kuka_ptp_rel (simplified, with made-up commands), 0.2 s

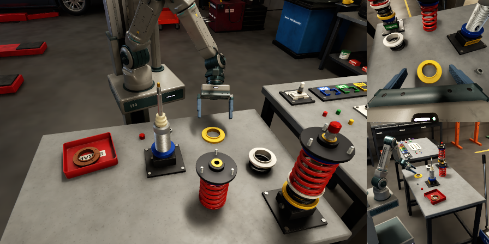R joints -18 27 24 125 -91 54 -41, 530 169 80, 68 -36 -64, -46 -89 1, 110. Torso joints 371. Base. Camera 1134 -256 618, -71 34 -62, 43 90 0

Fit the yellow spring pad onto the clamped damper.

PTP_REL {A1 0.18, A2 2.87, A3 -1.22, A4 -0.46, A5 -3.28, A6 -0.38, A7 2.61}
